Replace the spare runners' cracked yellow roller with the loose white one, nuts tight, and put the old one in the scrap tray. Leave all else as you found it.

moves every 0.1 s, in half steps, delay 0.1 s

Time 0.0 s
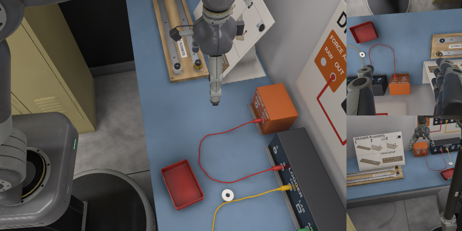C558 R516644372500600500494500600152t500408676i530590678m500590678r470590678e437545319

hold
Ri500503499r500503499
Ri500513494r500513494
Ri500520490r500520490
Ri500528482r500528482
Ri500522485r500522485
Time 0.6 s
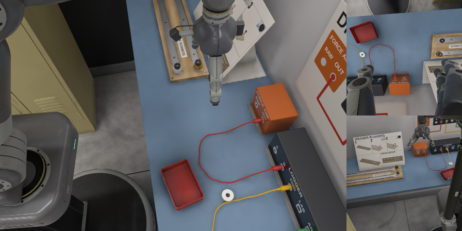C558 R516644372500600500494500600152t500408676i530605671m500590678r470605671e437545319

Ri500515489r500515489
Ri500507494r500507494
hold
Rt500501500m500499500
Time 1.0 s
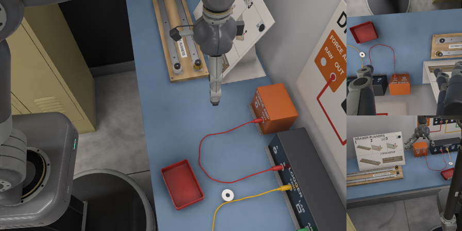C558 R516644372500600500494500600152t500407676i530623659m500590678r470623659e437545319

R500504506500514500500t500509500m500491500
R498510516500536500500t500512500m500488500
R498518527500558500500t500511500m500489500
R497522536500576500500t500509499m500490499
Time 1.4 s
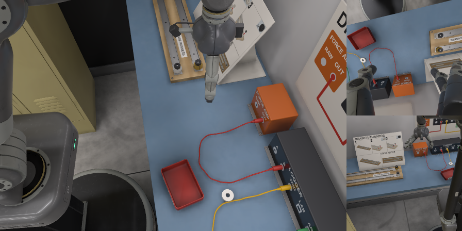C558 R515645374500600500513500599139t500417677i530621660m500580679r470621660e438545321

R497524540500584500500t500508499m500489499
R496526543500588500500t500507500m500489500
R496526543500588500500t500506500m500488500
R496526543501590497500t500507500m500488500
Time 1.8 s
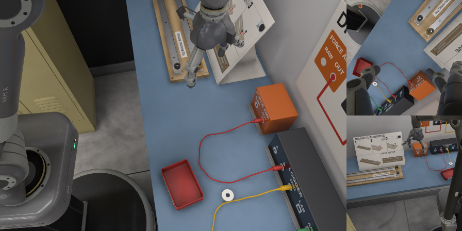C558 R515651383499600499571501570118t500426676i530621660m500567678r470621660e440548327

R497526540501590497500t500508500m500488500
R495526541502588499500t500508500m500488500
R497526542500590500500t500509500m500488500
R497526542500592500500t500509500m500488500
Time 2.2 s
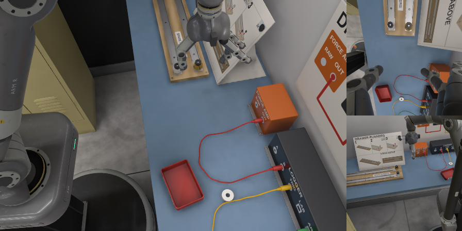C558 R514657393500600500600500507095t500433676i530621660m500552678r470621660e441551335

R496526543502592499500t500509500m500488500
R496526543501592497500t500510500m500488500
R496528543499594498500t500510500m500488500
R496528545500594500500t500510500m500495500
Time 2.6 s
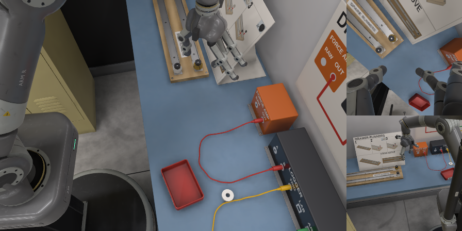C558 R513663402500600499580500439071t500444676i530621660m500538678r470621660e442556345

R496528545502594499500t500511500m500495500
R496528543501594497500t500511500m500496500
R496528545499596498500t500512500
R497528546500598500500t500512500m500498500
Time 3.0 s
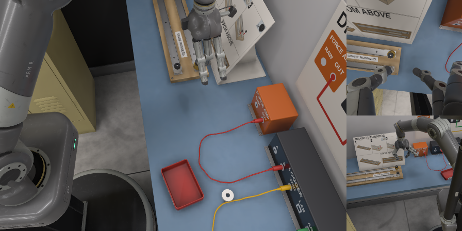C558 R512669412500600499518500402053t500455676i530621660m500532678r470621660e441561355

R497528546502600499500t500504499m500493499
R497526540501596497500t500515496i500501499m500477492r500501499
R496522532499590498500t500504499i500504496m500497499r500504497
R497524525500570500500t500503500i500505496m500507501r500505496
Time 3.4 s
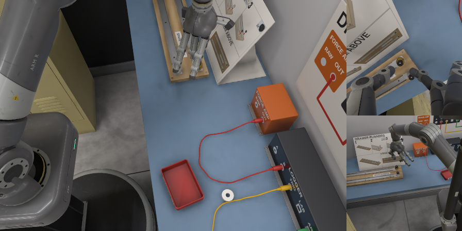C558 R512675422500600500445499416028t500467675i530620661m500518675r470620661e439569366

R500530522502538499500m500514504
R499536513502516499500r500502498
R499540507
R499530503
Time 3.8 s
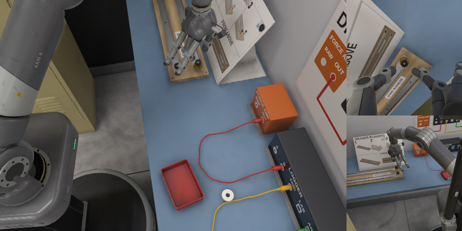C558 R512682426499600500424500435039t500467675i530625657m500530678r470623658e438575372

R500514500
Rr500503497
hold
hold
hold
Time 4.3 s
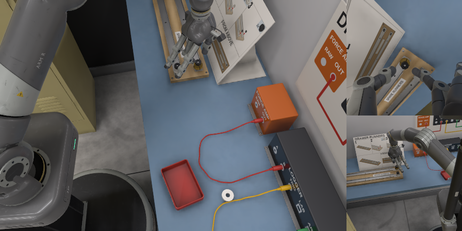C558 R512685426500600500425500434040t500467675i530625657m500530678r470622659e438576373

R499512496i500499500m500499500r500502498
R500524494t500509498i500497503m500485496r500500499
R500528496t500502500i500500499m500497500r500503498
R501524497t500509498i500499501m500487496r500502498
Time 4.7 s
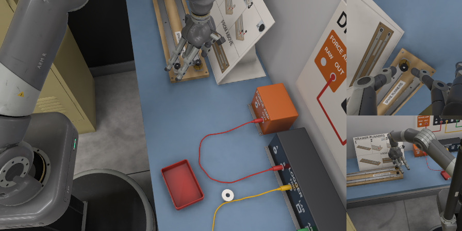C558 R512689425500600500425500434030t500470675i530624657m500524676r470620661e439577374

R499520498t500520494i500495504m500473489r500499500
R500518500t500499501i500504496m500504502r500503498
R501510502i500505496m500510504
Rt500493502i500509492m500511504
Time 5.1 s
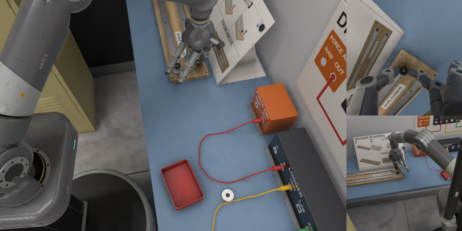C558 R512692425500600500425500434022t500475674i530619662m500521676r470622659e440579374

R500504500i500505496
Rt500499501m500501500
hold
Rt500501500
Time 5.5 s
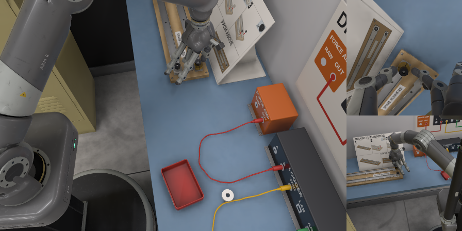C558 R511693425500600500425500434035t500470676i530624658m500529679r470624657e440579375

hold
Ri500502498
Rt500505500m500495500
R500500500500498500500i500502498m500494500
R500500500500496500500t500505500i500502498
Rt500505500m500494500
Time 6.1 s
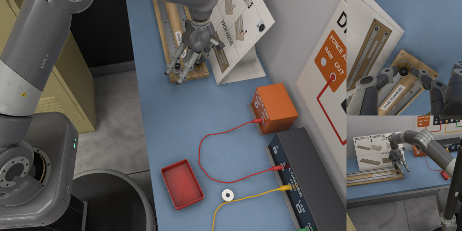C558 R512693425500600500425500434027t500474676i530623659m500525678r470624657e440579375

Rt500501500m500494500
Rm500494500
Rt500514495i500501499m500480492r500497503
Rt500528487i500497502m500461478r500493506
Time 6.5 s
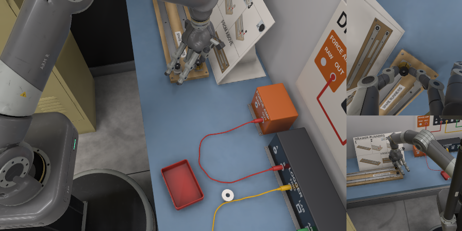C558 R511693425500600500426500433022t500475676i530622659m500520679r470624657e440579375

Rt500538479i500494505m500448464
Rt500537480i500492506m500449466r500492506
Rt500537480i500494504r500492506
Ri500496503m500449466r500492506
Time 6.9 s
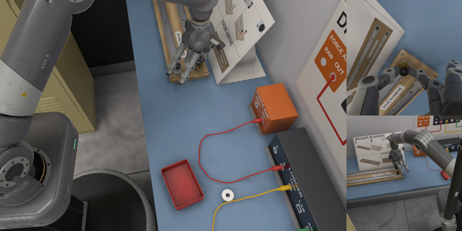C558 R512694425499600500426499433017t500478675i530612668m500518678r470616664e440579375

R500498500i500499501r500492505
Rr500492505
R500498500501496497500r500492505
R500498500501478497500r500492505
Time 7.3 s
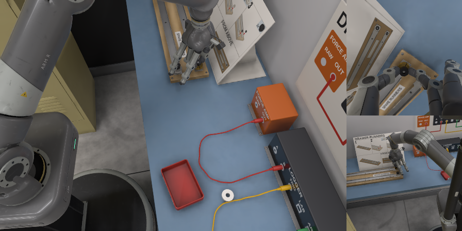C558 R512694425499600500426499432017t500478675i530608670m500519678r470606670e440580375

R502498499502460499500i500499500r500493504
R502498499502450499500
R502498499501448497500
R500498500501448497500t500536481i500495503r500498501
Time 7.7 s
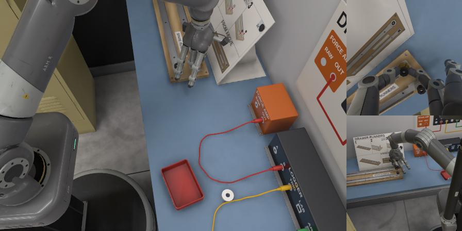C558 R512693425499600500451499413017t500478675i530607671m500518678r470599675e442579373

R500498500502448499500i500493504
R500498500502448499500
R500498500502450499500
R500498500502460499500
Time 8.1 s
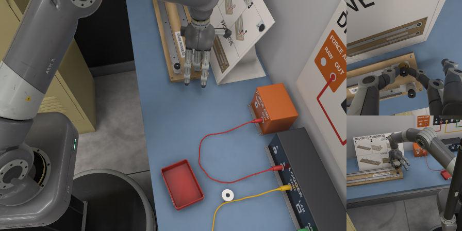C558 R512693425500600499488499401017t500478675i530601674m500518678r470598675e444578371

R500498500502472499500i500498501m500449465r500499500
R500498500502484499500
hold
Ri500498501r500498501
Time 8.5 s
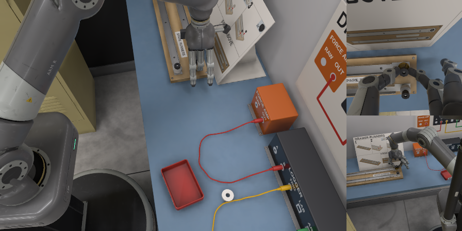C558 R512693425500600499507499400017t500478675i530599675m500518678r470597676e446578369

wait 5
R499496498
hold
hold
Rt500519492m500471486
R500494500t500500501m500499500
Rt500498500m500501500
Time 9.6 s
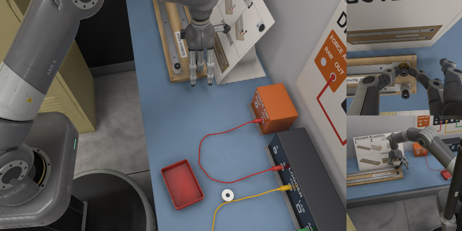C558 R512693425500600499507499400017t500478675i530598675m500519678r470595677e445577369

Rt500497500m500502500
Rt500497499m500503499
R499496498t500495499i500508496m500506499r500509496
R499484498t500495500i500515491m500506500r500517491
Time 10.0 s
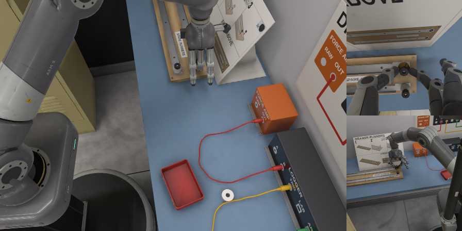C558 R512693425500600500507500400024t500474675i530598675m500522678r470595677e445577369

R500470500t500497500i500520487m500504500r500521487
R498464501t500499501i500517488r500517488
R498468501i500512491r500514489
R500480500i500507494
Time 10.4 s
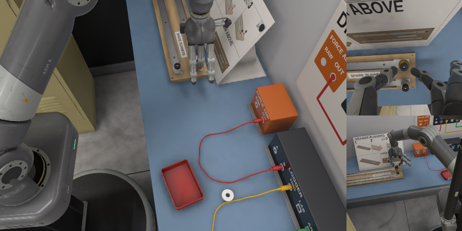C558 R512686425501600500507500400033t500471676i530619662m500527678r470617664e444574368

Ri500504496r500506495
Ri500503497
Ri500504496
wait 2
R500502500
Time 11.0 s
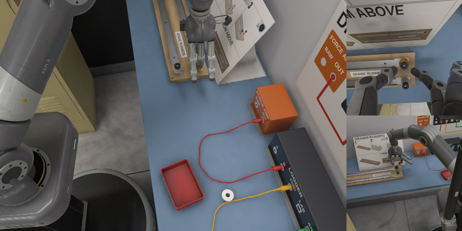C558 R512685425500600500507500400033t500471676i530621660m500527678r470625657e444574367

hold
hold
R499500498
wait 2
Rt500497501i500503497m500503501r500498501
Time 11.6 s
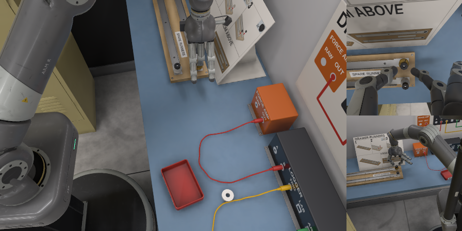C558 R512685425500600500507500400033t500471676i530621660m500527678r470625657e444574367

Rt500482506i500495504m500518505r500491508
Rt500459506i500483512m500535505r500479515
Rt500444500i500475515m500553500r500472517
Rt500455496m500547495r500478513
Rr500489505
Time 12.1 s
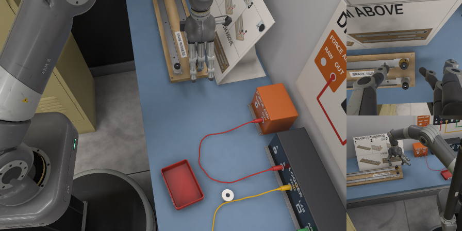C558 R512685425500600500507500400098t500438683i530605673m500560683r470606672e444574367

Rt500484495i500494502m500513497r500494502
hold
Rt500495498
R500500500500506500500t500507499i500490500m500490500r500490500
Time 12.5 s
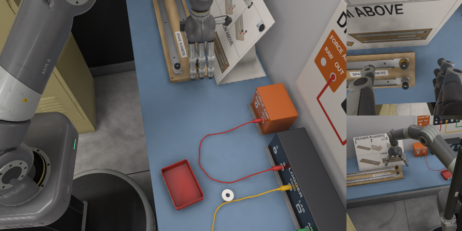C558 R512685425500600500507500400152t500408677i530592678m500591678r470592678e444574367

R500500500500516500500t500512499i500487500m500488500r500487500
R500500500500522500500t500510499i500489500m500490500r500489500
R500500500500524500500t500509499i500489500m500490499r500489500
R500500500500524500500t500507500i500489500m500490500r500489500
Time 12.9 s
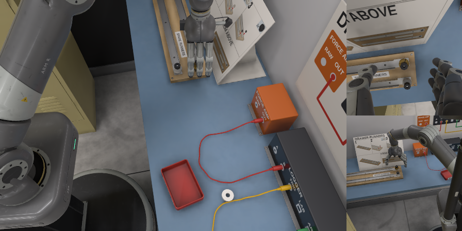C558 R512685425500600500496500400137t500418676i530579678m500579679r470579678e443574368

R499500498500522500500t500507500i500489500m500490500r500489500
R497500499500522500500t500507500i500489500m500489500r500489500
R500500500500524500500t500507500i500489500m500489500r500489500
R500500500500524500500t500507500i500489500m500489500r500489500
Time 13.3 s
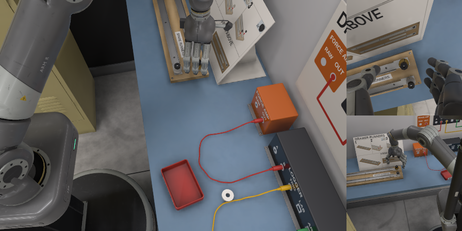C558 R512685425500600500478500402118t500426676i530567678m500567679r470566678e442574369

R500500500500524500500t500508500i500489500m500489500r500489500
R499500498500524500500t500509500i500489500m500489500r500488500
R500500500500524500500t500510500i500489500m500489500r500488500
R500500500500522500500t500510500i500488500m500488500r500488500
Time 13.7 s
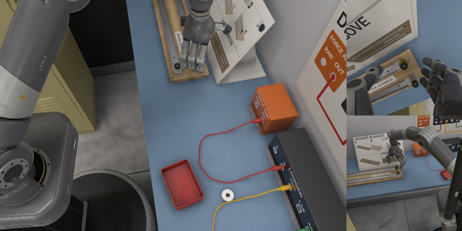C558 R512685425500600500460500408096t500434677i530553678m500553678r470553678e441575370

R500500500500522500500t500510500i500488500m500488500r500488500
R499502498500524500500t500510500i500488500m500488500r500488500
R499502498500524500500t500510500i500488500m500488500r500488500
R500502500500524500500t500511500i500488500m500487500r500488500
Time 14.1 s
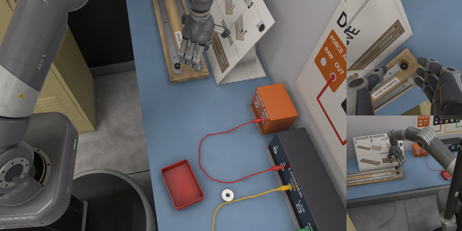C558 R512685425500600500444500417071t500445677i530539678m500540678r470539678e440575372

R500502500500522500500t500511500i500494500m500494500r500494500
R500506500500522500500t500512500i500495500m500495500r500495500
R499510498500522500500t500513500
R500512500500522500500t500513500
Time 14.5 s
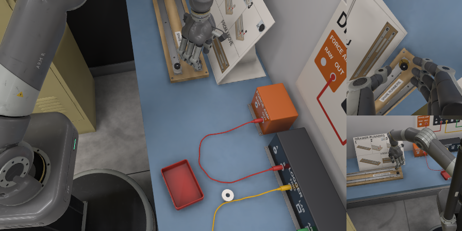C558 R512686425500600500430500429049t500457677i530529678m500529678r470529678e439576373

R500514500500520500500t500505498i500497499m500497499r500497499
R500516500500520500500t500515495i500491497m500491497r500492497
R499516498500520500500t500505498i500498499m500498499r500499499
R499516498500520500500t500513497i500495499m500495499r500496499
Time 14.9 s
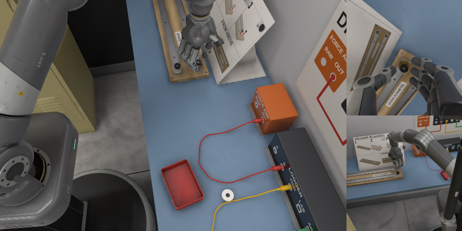C558 R512690425500600500419500441033t500468675i530525677m500525677r470525677e438578375

R500516500500520500500t500498502i500505502m500505502r500505502
R500512500500516500500m500504501
Rt500494502r500504501
Rt500497501i500502500
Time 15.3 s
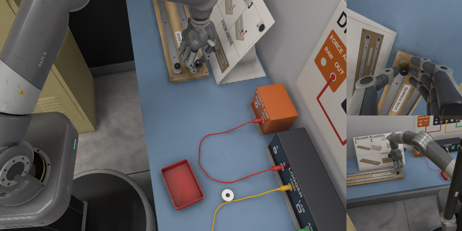C558 R512693425500600500412500453028t500474675i530525678m500525678r470525678e438580377

hold
hold
R500500500
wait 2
R500500500500498500500t500505500i500495500m500495500r500495500
R501500502500496500500
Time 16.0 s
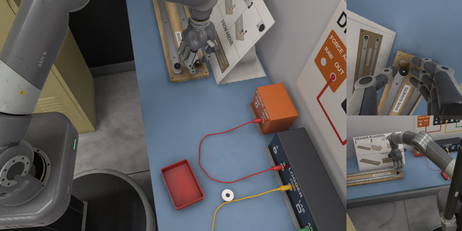C558 R512693425500600500411500454032t500471676i530527678m500527678r470527678e438580377

Ri500495500
Rt500505500i500495500m500495500r500495500
Rt500504499i500498500m500498500r500498500
Rt500515495i500493498m500492498r500492498
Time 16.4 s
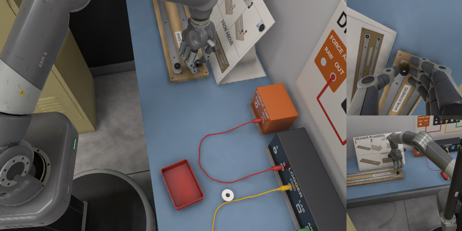C558 R512693425500600500412500452022t500476676i530521678m500522678r470521678e438580377

Rt500526488i500487495m500486495r500487495
R499500498500492500500t500527487i500487495m500485494r500487495
R497500497500452500500t500523490i500491497m500483494
R497498497500410500500t500518493i500498500m500485495r500498500
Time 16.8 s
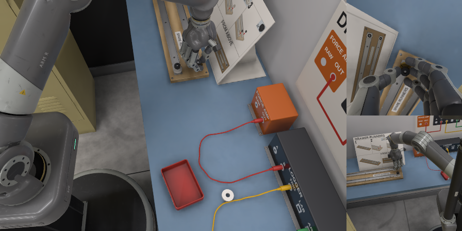C558 R512693426500600500416500446018t500481674i530509674m500523678r470509674e438580377

R496498495500392500500t500514495i500502502m500487497r500502502
R498498494500388500500t500511496i500505502m500489497r500505502
R498498494500388500500t500508497i500506502m500491497r500505502
R500500494500388500500t500505499i500506502m500492498r500506502
